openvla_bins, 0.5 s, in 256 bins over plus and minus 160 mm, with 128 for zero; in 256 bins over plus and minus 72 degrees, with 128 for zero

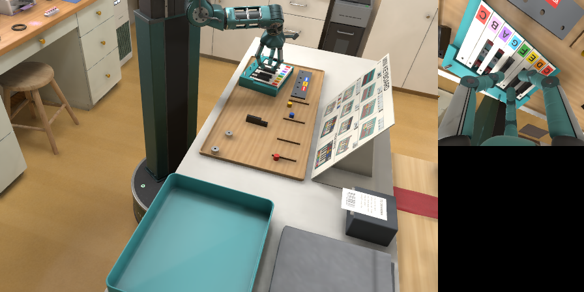R 201 -329 1483, -5 72 69, -32 64 -70, 30, tips 0 -23 152, 21 12 153, -20 12 153. Base. Camera 1575, 7 -75 -65

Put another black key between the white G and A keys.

114 164 82 124 75 65 49 128 128 128 128 127 128 128 128 128 128 128 128
